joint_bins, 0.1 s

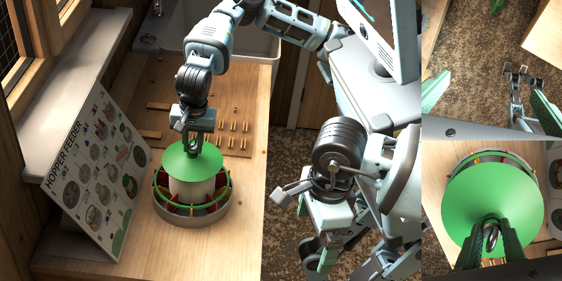R joints 134 20 -115 90 113 -75 168, 509 -87 198, 0 1 -100, 96 -27 0, 25. L joints 17 126 25 110 131 -94 31, 359 376 398, 0 0 -100, 0 -100 0, 110. Torso joints 459. Base. Camera 633 862 1082, -13 -73 -67, -99 15 4

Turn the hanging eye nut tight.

128 128 128 128 128 128 127 95 128 128 128 128 128 128 128 255 128 128 128 128
